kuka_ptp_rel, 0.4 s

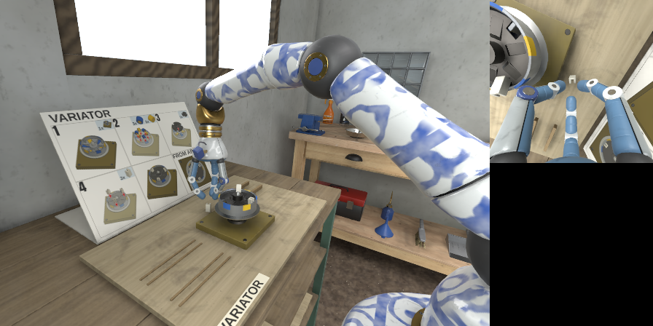R joints 14 49 -1 60 8 81 -8, 607 -103 59, -13 16 -98, 98 -13 -15, 22, tips 0 -19 146, 17 10 147, -17 9 146. Torso joints 482. Base. Camera 218 374 356, 49 -81 -32, -85 -53 5

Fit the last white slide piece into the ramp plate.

PTP_REL {A1 0.23, A2 0.89, A3 0.22, A4 -0.67, A5 0.24, A6 0.01, A7 -0.30}
GRIP(22.5)
